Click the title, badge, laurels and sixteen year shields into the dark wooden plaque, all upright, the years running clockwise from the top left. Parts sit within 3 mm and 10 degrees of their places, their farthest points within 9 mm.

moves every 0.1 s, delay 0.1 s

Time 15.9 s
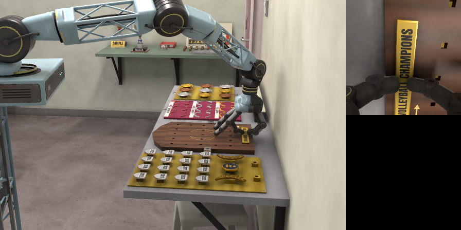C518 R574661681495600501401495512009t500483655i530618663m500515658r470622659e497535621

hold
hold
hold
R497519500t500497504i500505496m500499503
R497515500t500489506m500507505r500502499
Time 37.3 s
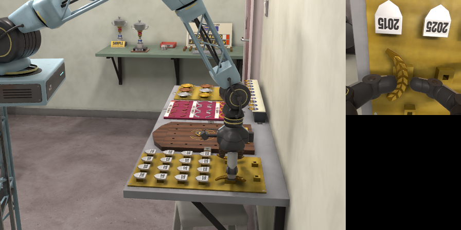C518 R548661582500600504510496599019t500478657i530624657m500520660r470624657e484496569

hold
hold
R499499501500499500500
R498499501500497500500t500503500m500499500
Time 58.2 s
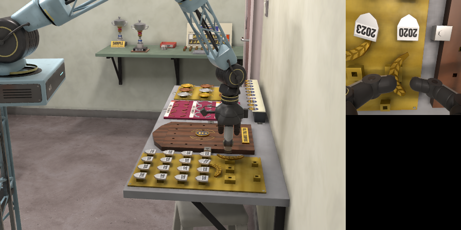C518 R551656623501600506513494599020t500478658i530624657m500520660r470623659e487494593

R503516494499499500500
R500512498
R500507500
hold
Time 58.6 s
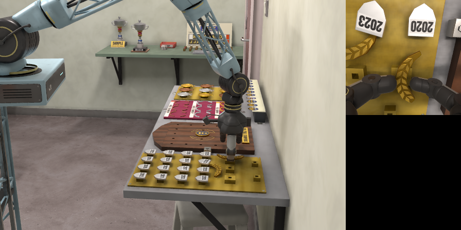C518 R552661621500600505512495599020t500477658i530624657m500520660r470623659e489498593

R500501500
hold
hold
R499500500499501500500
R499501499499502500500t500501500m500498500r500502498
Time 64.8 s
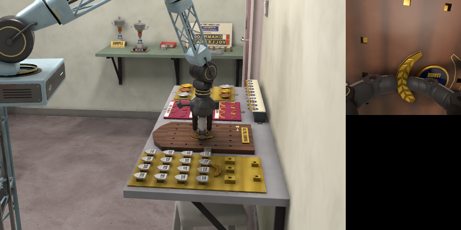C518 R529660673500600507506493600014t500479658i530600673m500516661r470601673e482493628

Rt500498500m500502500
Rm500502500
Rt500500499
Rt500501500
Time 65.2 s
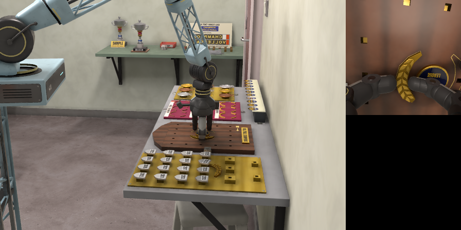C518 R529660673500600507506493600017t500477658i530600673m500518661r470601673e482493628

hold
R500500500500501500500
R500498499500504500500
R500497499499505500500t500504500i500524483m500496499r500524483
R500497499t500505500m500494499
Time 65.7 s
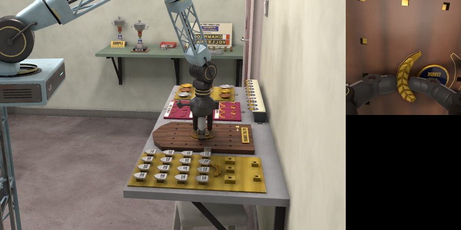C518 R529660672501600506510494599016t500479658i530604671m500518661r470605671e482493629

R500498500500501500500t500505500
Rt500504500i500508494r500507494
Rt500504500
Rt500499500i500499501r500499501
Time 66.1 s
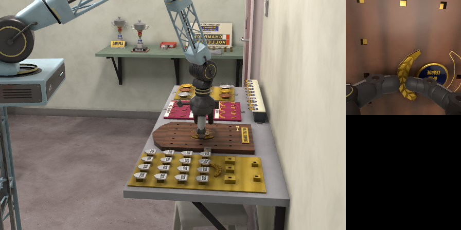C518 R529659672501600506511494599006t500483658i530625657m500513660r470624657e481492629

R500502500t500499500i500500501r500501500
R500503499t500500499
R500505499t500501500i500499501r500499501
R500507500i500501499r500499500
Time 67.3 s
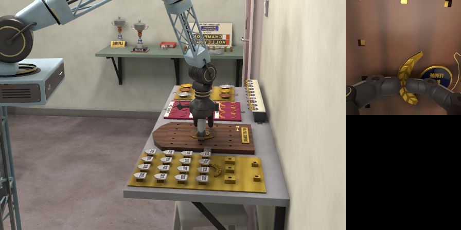C518 R529662672501600506511493599006t500484653i530622659m500513656r470621660e483495630

hold
R500515500m500500504r500505496
R500511500t500496505i500501499m500504504r500505496
R500504500t500493505i500502498m500508504r500508493
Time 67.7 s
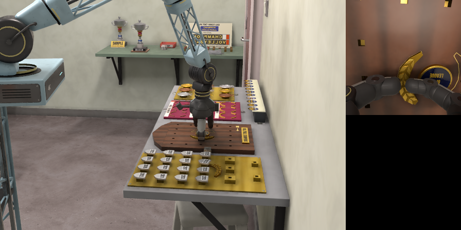C518 R529662672501600506511494599006t500484653i530623659m500513656r470620661e482494629

R500495500t500492505m500509504r500505496
R500485498500502500500t500490506i500503497m500510505
R500478495500505499500t500492504m500507503
R502480487501510498500t500497501m500502501
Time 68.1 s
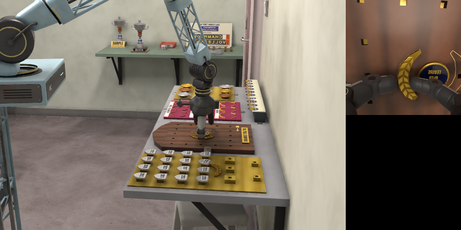C518 R530657671502600506515494599023t500476658i530622659m500522661r470624657e480490628

R502487479502514498500
R504493472502517498500t500501499
R504494469502519498500
R503496470502519498500
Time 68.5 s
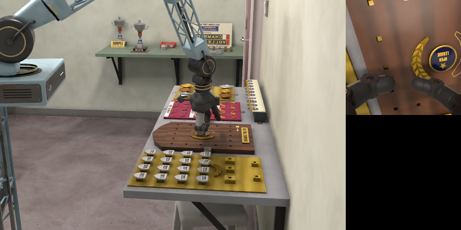C518 R531652661507599508537490592024t500475658i530622659m500523661r470625657e478484624

R504497469502519498500
R504498468502519498500
R504498469502519497500
R503499469501519497500
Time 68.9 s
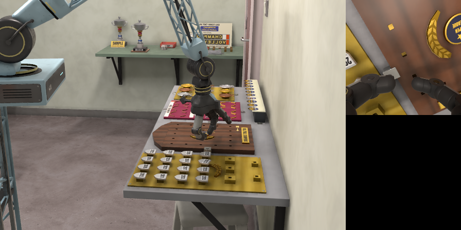C518 R533651649511599509558486580024t500476657i530622659m500523661r470625657e477481620

R504499469501519497500
R504500469502519498500
R505500469502519498500
R504500468502519497500
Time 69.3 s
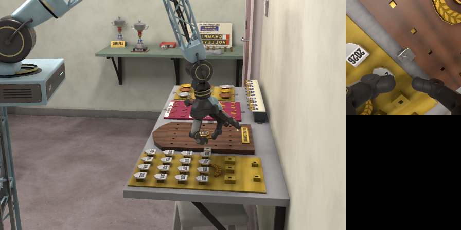C518 R535651635518598507580481557024t500476657i530622659m500523661r470625657e476478615

R504501469502519497500
R504501469502519497500
R504502469501519498500
R504502470501518498500
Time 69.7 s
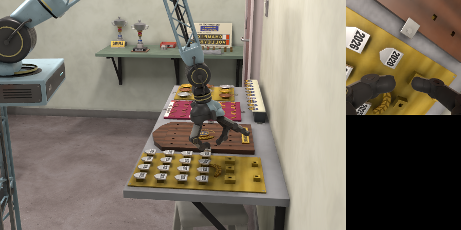C518 R537651623523597505591477535024t500476657i530622659m500523661r470625657e476478612

R504503470502518497500
R504504470502518497500
R503504473501517498500
R503505478501514498500
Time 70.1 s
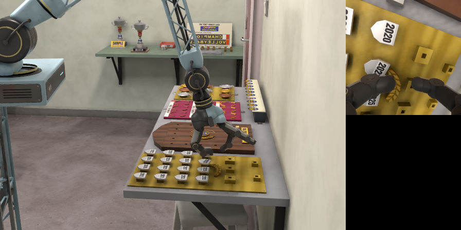C518 R539653610527596501596473509024t500476657i530622659m500523661r470625657e477479608

R503505482501512498500
R502506485501510499500
R501507491500507499500
R500508496500504499500
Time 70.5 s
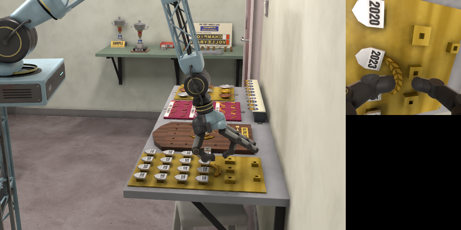C518 R540655603529596498595471493024t500476657i530622659m500523661r470625657e479480605

R500507499
R500504500
hold
hold
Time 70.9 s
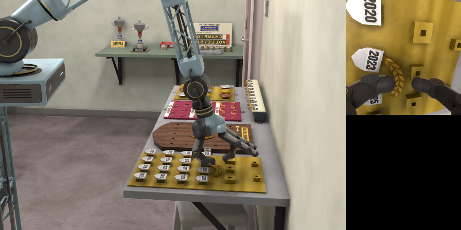C518 R541657602529596497595470491024t500476657i530622659m500523661r470625657e480483605

hold
R500501500
R499502499
R498503498500501500500
R498505497
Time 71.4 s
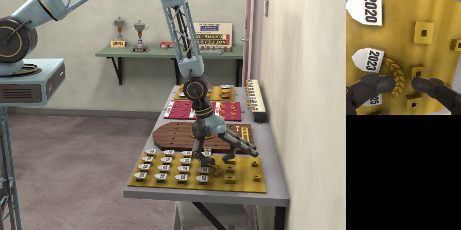C518 R540658602529596497595470490024t500476657i530622659m500523661r470625657e481483605

R498507498500501500500
R499509499
R500508500
R500507500
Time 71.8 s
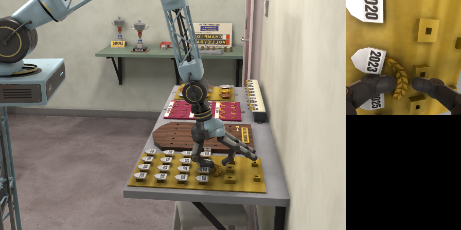C518 R540661602529596497595471489024t500476657i530622659m500523661r470625657e482486605

R500505499
R500503499
Rt500500501
hold
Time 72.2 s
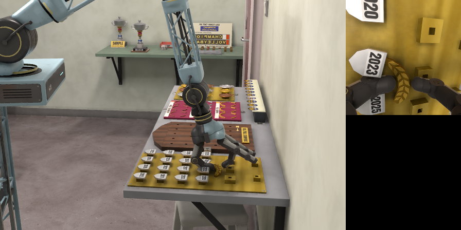C518 R540663602529596497595471489024t500476658i530622659m500523661r470625657e483487605

hold
Rt500503500i500503497m500496499
Rt500505500m500494500
hold
R500500500500500500500t500504500i500503497m500495500
Rt500499499m500499499
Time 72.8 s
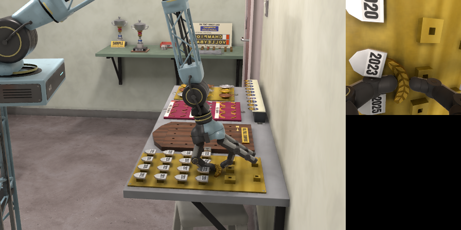C518 R540663602529596497595471489017t500479658i530622660m500519661r470625657e483487605

Rt500501498i500501499m500496497r500497503
Ri500497502m500495497r500493506
Rt500503498i500495504r500493506
Ri500494504m500496499r500492506
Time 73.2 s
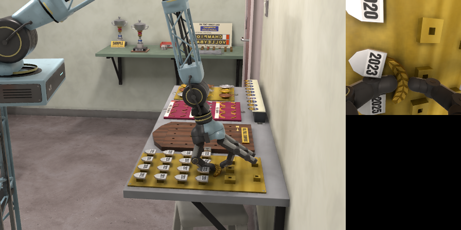C518 R540663602529596496595471489015t500478658i530617663m500517659r470621661e483487605

Ri500497502r500492506
Rt500503499i500499501r500492506
Rr500492505
Rt500504499r500493504
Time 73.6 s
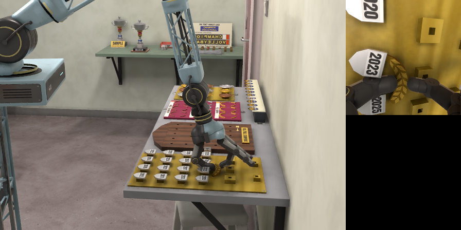C518 R540663602529596497595471489014t500479658i530609670m500516659r470613667e483487605

hold
Rm500496499r500494503
Rt500501499i500499500m500498499r500498501
Rt500499500m500499500r500502499
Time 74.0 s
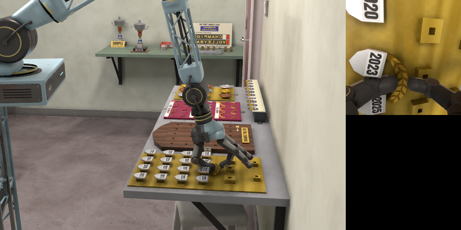C518 R540663602529596497595471489013t500479658i530611668m500516660r470604671e483487605

Rm500501500
Rt500499500i500503498
Rt500498500m500502500
hold
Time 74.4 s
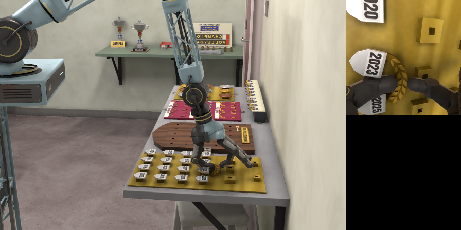C518 R540663602529596497595471489015t500479658i530605672m500516659r470607670e483487605

R501500500
R502500499
R503500499i500503498
R505500499
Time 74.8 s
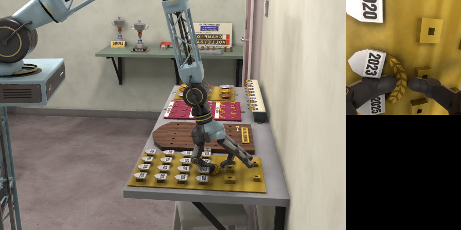C518 R540663602529596497595471489018t500477658i530608670m500518659r470607670e483487605

R506500499
R505501499
R503501499
hold
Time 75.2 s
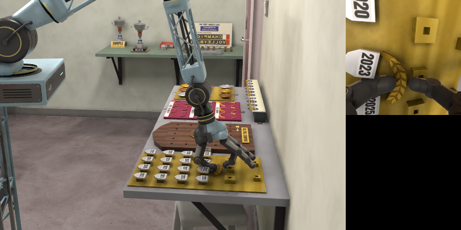C518 R542663601529596496595471489018t500476658i530611669m500518659r470607670e483488605

hold
Rt500501500i500514488m500499501r500518487
Rm500496501
hold
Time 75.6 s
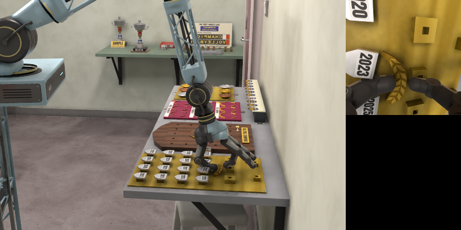C518 R542663601529596496595471489018t500476658i530615665m500517660r470615665e483488605

Rm500495500
R499501500m500495500
Rm500495500
Rt500502499i500505495m500499499
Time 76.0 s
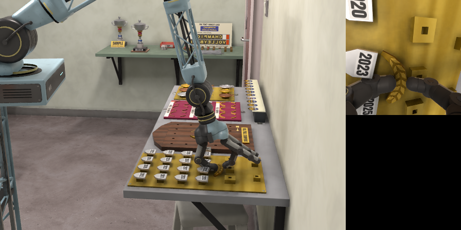C518 R542663601529596496595470489014t500476658i530619662m500514660r470624657e483488605

Rt500504498i500502498m500497497r500497503
Ri500498502r500493506
Rt500505499i500496503m500495498r500492507
Ri500496503r500492506
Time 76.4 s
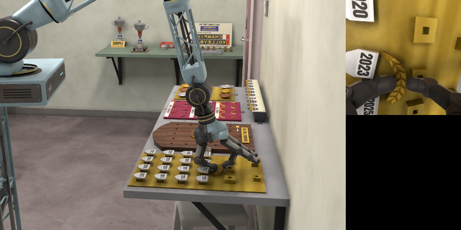C518 R542663601529596496595471489013t500477657i530617664m500514659r470620661e483488605

Rt500504499i500496503r500493505
Ri500494504r500494504
Rr500493505
Rr500492505
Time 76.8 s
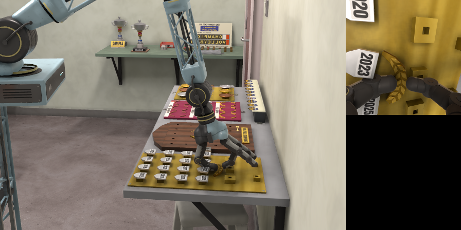C518 R542663601529596496595471489013t500478658i530611668m500514660r470612667e483488605

Ri500496502
Ri500496502r500497502
R500500500i500496502r500497502
Ri500495503
R501499500i500495502r500499500
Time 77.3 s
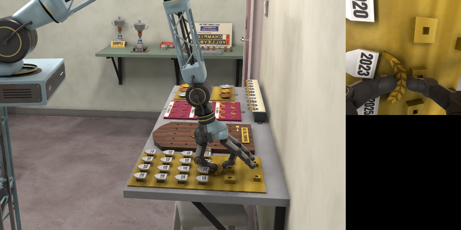C518 R542663601529596497595471489013t500478658i530605671m500514660r470605672e483488605

R501498500
R501497500i500498501r500499500
R501496500t500503498i500502499m500497498
R501495500i500505498m500497499r500502499
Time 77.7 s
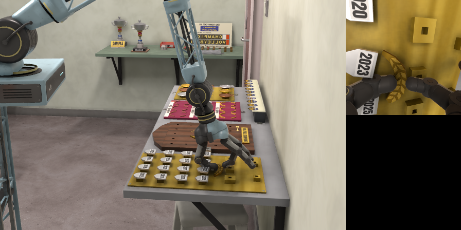C518 R543662601529596497595471489013t500478658i530600673m500514660r470603672e483487605

Ri500506496r500505497
Ri500506496r500505497
Ri500505497r500505497
hold
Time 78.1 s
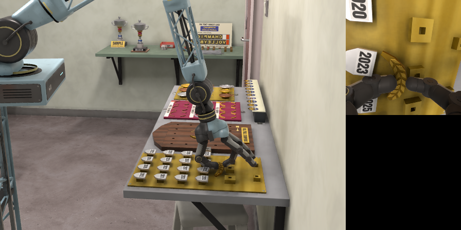C518 R543661601529596497595471489013t500478658i530607670m500514660r470607670e483486605

hold
R500501499500501500500
R500503499500502500500
R500503499
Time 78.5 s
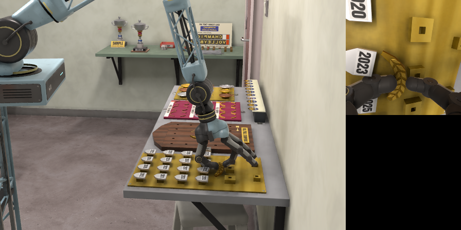C518 R543662601529596496595471488013t500478658i530609668m500514660r470609669e483487606

R500503500
hold
R500502500t500502499i500501500m500497498
Rt500501500i500501500m500499500
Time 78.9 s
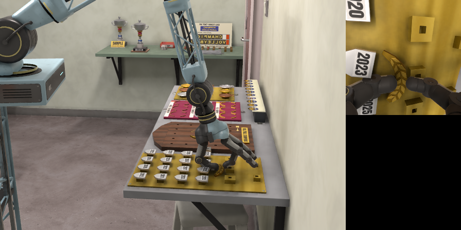C518 R543662601529596496595471487013t500478658i530610668m500514660r470609669e483488606

Rt500499500i500499500m500500501
Ri500499500m500501500
Rt500498500
Rt500498500m500502500
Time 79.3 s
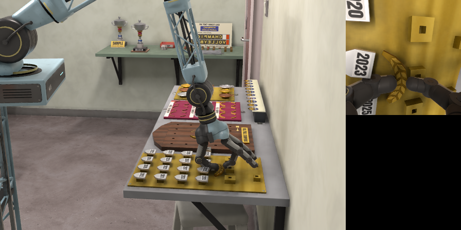C518 R543662601529596496595471487014t500477658i530609668m500514660r470609669e483488606

Rt500497500m500503501
Rt500497500m500504501
Rt500497500
Rm500504501
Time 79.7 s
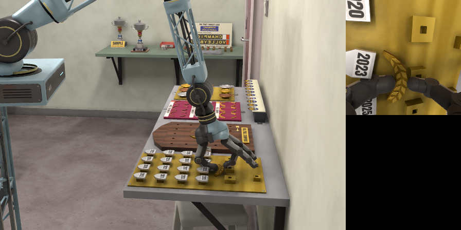C518 R543663601529596496595471488019t500474658i530610668m500517660r470609669e483488606

Rt500498500
R500500500500496500500
R499501501500493500500m500503502
R499501500500495500500
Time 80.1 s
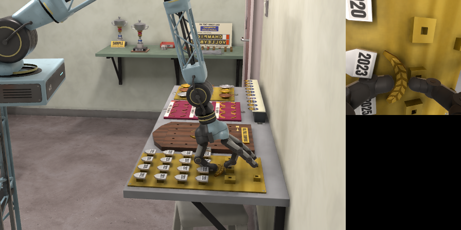C518 R543663601529596497595471491022t500473658i530610668m500518660r470609669e483488605

hold
Rt500500501m500501502
R500501499501499500500
hold
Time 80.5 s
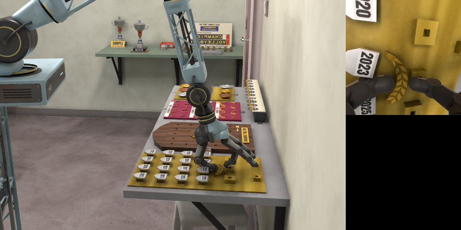C518 R543663602529596498595471493022t500473658i530610668m500518660r470609669e483488604

hold
R501502498
R502502498t500503500i500515489m500498500r500515488
Rt500507500m500495500
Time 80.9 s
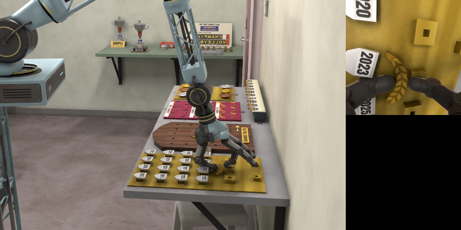C518 R543662602529596498595471494021t500473658i530610668m500518660r470610669e483488603

Rm500495500r500513490
Rt500506500i500504496m500495501
Rt500500499m500499500
Rt500502498i500499501m500496498r500497502
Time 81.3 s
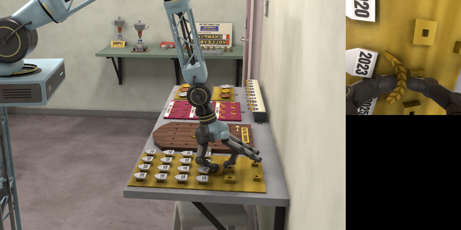C518 R543662602529596498595471493014t500478659i530623658m500515660r470625657e484488603

Ri500496503m500495497r500493506
Rt500504498i500494505m500495498r500493506
R500501498i500493506r500492506
Ri500492506r500492506
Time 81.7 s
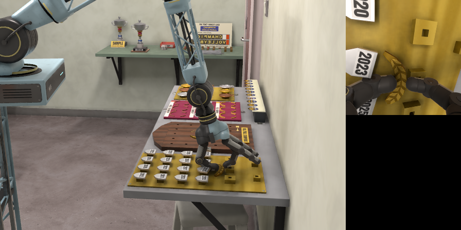C518 R543663602529596498595471493013t500477658i530617664m500514660r470618663e484488603

R500500498i500495504r500492506
Ri500496502r500492505
R500499498i500497502r500492505
R500498498
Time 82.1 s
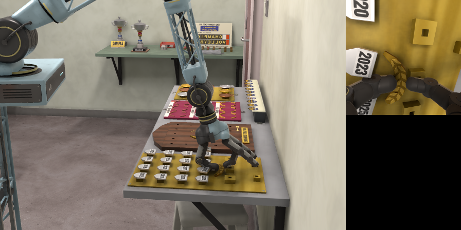C518 R543662602529596498595471493013t500477658i530610669m500514660r470607670e483488603

R501496498i500495503r500494503
R501495498i500496502
R501495498r500496502
Ri500497502r500497501
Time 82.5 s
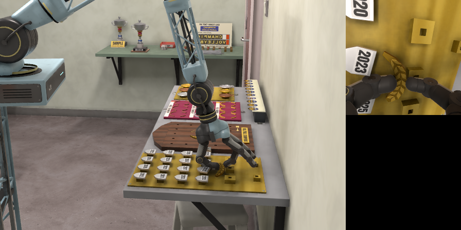C518 R544661601529596498595471494013t500478658i530606671m500514660r470602673e483487602

R500497499i500496502r500498501
R500498499
hold
Ri500498501
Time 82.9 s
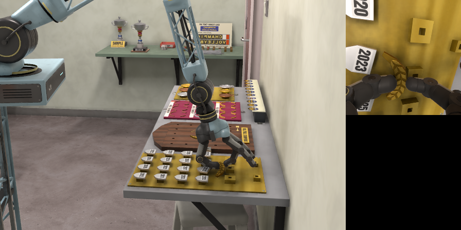C518 R544661601529596498595471494013t500478658i530602673m500514660r470600674e483486602

R499501500
R498503501
R498504501
R498504501
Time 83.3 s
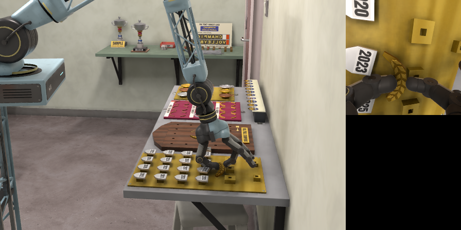C518 R543662602529596498595471494013t500478658i530600674m500514660r470600674e483487602

hold
R499502500t500503499m500496498
Rt500501499m500499499
Rt500499500m500501500
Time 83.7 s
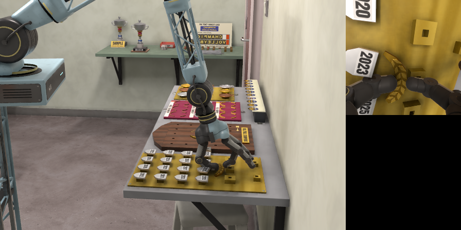C518 R543662602529596498595471494013t500478658i530600674m500514660r470600674e483487603

hold
Rt500498500m500501500
Rt500498500m500502500
Rt500496500m500503500
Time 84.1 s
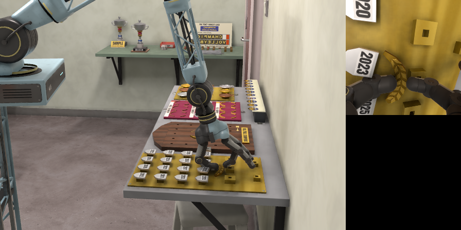C518 R543662602529596498595471494015t500477658i530600674m500515660r470600674e483487603

hold
Rt500496500
hold
R500501499500501500500t500497501
